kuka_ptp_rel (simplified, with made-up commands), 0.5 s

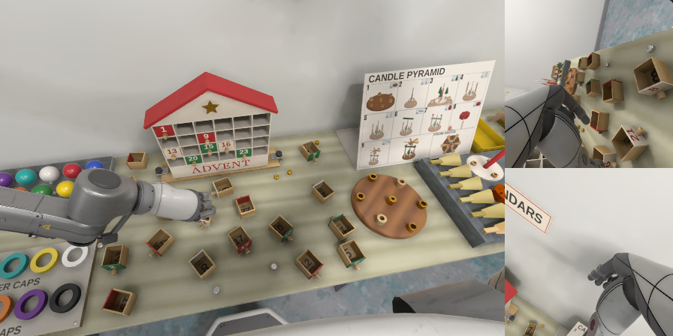R joints 84 76 -32 91 -98 103 -149, 580 -325 581, 0 0 -100, 100 0 0, 104, tips 9 -10 133, 25 112 135, 7 113 135, -11 113 131. L joints 74 62 -117 131 -14 -16 30, 440 68 114, 52 -22 -83, 40 92 0, 38, tips 12 -13 134, 16 -88 135, 7 -47 80, -11 -44 71. Torso joints 749. Base. Camera 128 -14 659, 59 -11 -80, -18 -98 0

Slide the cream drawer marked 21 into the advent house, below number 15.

L: PTP_REL {A1 -1.25, A2 -0.42, A3 0.44, A4 -0.72, A5 -0.51, A6 -0.04, A7 -0.25}
L: GRIP(38.8)
